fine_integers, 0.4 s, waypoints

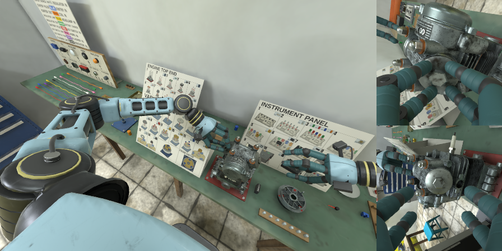R 454 -124 1055, -2 84 -55, 17 -54 -83, 60, tips 18 -38 131, 19 38 131, -19 38 131, -19 -39 131. L 448 83 1012, 4 -84 -54, -31 50 -81, 15, tips 18 14 131, 19 -17 132, -19 -10 130, -19 16 132. Base. Head 31 49. Camera 119 48 1465, 56 34 -75, 52 -85 0
45357,-12439,105522,-21408,-2015,-785,6029,1835,-3835,13116,1857,3814,13118,-1857,3794,13121,-1857,-3850,13121,44781,8305,101199,4431,-26187,14454,1483,1826,1444,13118,1857,-1658,13163,-1857,-989,13041,-1857,1608,13188,0,0,0,5483,8502

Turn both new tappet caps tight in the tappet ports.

45393,-12739,105471,-21380,-2012,-787,6036,1840,-3883,13080,1857,3806,13114,-1857,3919,13092,-1857,-3816,13123,44492,7673,101010,4205,-26171,14302,5777,1930,4463,12908,1857,-3973,13063,-1857,-5388,12850,-1857,4394,12980,-7,-16,-9,5479,8502
